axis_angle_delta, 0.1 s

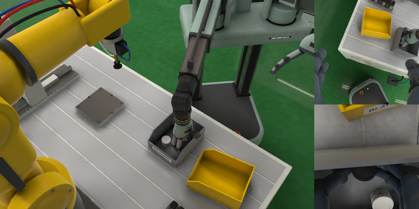R 632 -370 26, 14 5 -99, 68 -73 6, 31, tips 0 -30 145, 12 18 146, -12 20 146. L 626 -16 366, 36 -39 -85, -49 -85 18, 126, tips 0 75 145, 12 -74 147, -12 -74 147. Camera 1273 -483 1087, -63 2 -77, 7 100 -4

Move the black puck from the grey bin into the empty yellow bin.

right position: -0.1 -0.1 1.2; gripper: 1.6; thumb: 0.0 1.7 -0.5; index: 0.0 -1.2 -0.4; middle: 0.0 -1.3 -0.4
left position: 0.0 0.0 0.0
